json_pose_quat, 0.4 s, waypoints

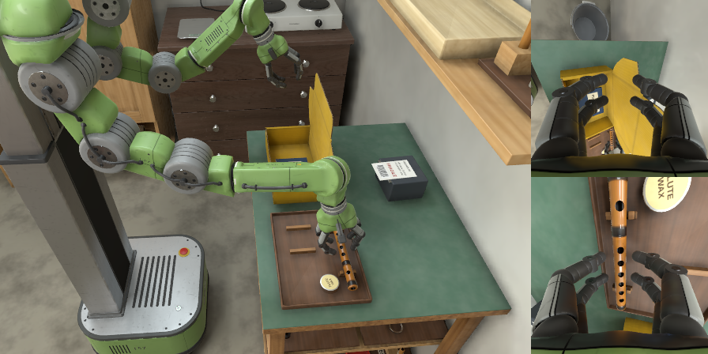R 658 -274 50, 24 1 -97, -97 -2 -24, 35, tips 18 -26 147, 18 26 147, -18 25 146, -18 -26 147. L 571 234 248, 50 1 -86, 86 1 50, 34, tips 18 25 147, 18 -25 147, -18 -25 147, -18 25 146. Base. Camera 422 -909 894, 4 73 -68, 100 -6 0
{"right": {"position": [0.658, -0.274, 0.050], "rotation": [0.088, -0.709, 0.695, -0.084], "gripper": 0.035, "thumb": [0.018, -0.026, 0.147], "index": [0.018, 0.026, 0.147], "middle": [-0.018, 0.025, 0.146], "ring": [-0.018, -0.026, 0.147]}, "left": {"position": [0.571, 0.234, 0.248], "rotation": [0.180, 0.677, 0.688, 0.187], "gripper": 0.034, "thumb": [0.018, 0.025, 0.147], "index": [0.018, -0.025, 0.147], "middle": [-0.018, -0.025, 0.147], "ring": [-0.018, 0.025, 0.146]}, "base": [0.000, 0.000, 0.000]}

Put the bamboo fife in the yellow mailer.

{"right": {"position": [0.664, -0.274, 0.026], "rotation": [0.089, -0.708, 0.695, -0.086], "gripper": 0.036, "middle": [-0.018, 0.025, 0.147], "ring": [-0.018, -0.026, 0.146]}, "left": {"position": [0.570, 0.234, 0.248], "gripper": 0.035, "ring": [-0.018, 0.025, 0.147]}}
